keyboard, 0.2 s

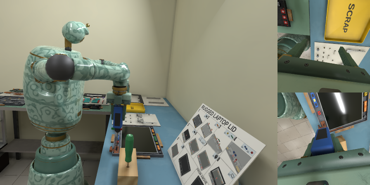R -76 315 854, 0 100 -1, 100 0 -5, 42. L -118 343 1467, 0 100 0, 100 0 -6, 97. Base. Camera 488, 2 21 98, 100 -7 0

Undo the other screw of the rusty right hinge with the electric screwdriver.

R> x10
